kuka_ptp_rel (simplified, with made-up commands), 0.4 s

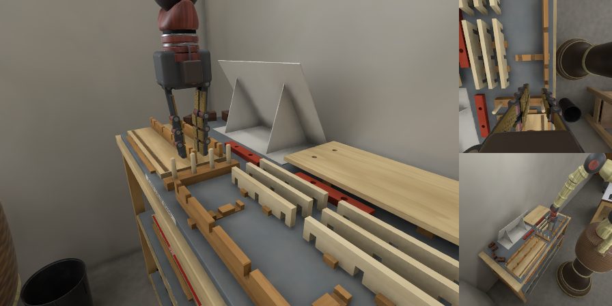R joints -24 17 44 98 1 21 96, 466 201 144, 1 1 -100, -96 -29 -1, 28. Torso joints 411. Base. Camera 432 -278 321, 21 90 -38, 97 -24 -3

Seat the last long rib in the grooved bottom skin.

PTP_REL {A1 11.57, A2 -1.74, A3 0.87, A4 2.36, A5 0.17, A6 -1.49, A7 -11.73}
